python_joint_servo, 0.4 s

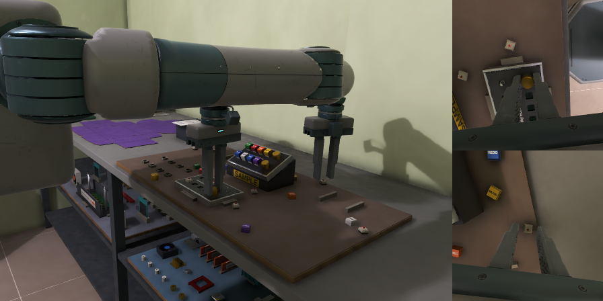R joints 89 13 -98 48 -85 83 -33, 792 -133 46, 0 0 -100, 93 -36 0, 32. L joints 85 10 -92 112 84 -89 13, 461 -54 51, 1 0 -100, -100 -1 -1, 21. Torso joints 660. Base. Camera -46 -742 397, 60 75 -28, 79 -61 3
right.servo_j([1.559, 0.219, -1.718, 0.844, -1.484, 1.444, -0.583])
right.gripper.move(0.032)
left.servo_j([1.491, 0.172, -1.606, 1.961, 1.469, -1.561, 0.229])
left.gripper.move(0.021)
torso.move(0.660)
base.move(0.000, 0.000, 0.000)

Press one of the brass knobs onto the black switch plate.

right.servo_j([1.545, 0.213, -1.721, 0.831, -1.488, 1.434, -0.589])
right.gripper.move(0.022)
left.servo_j([1.483, 0.173, -1.614, 1.958, 1.462, -1.555, 0.224])
left.gripper.move(0.011)
torso.move(0.659)
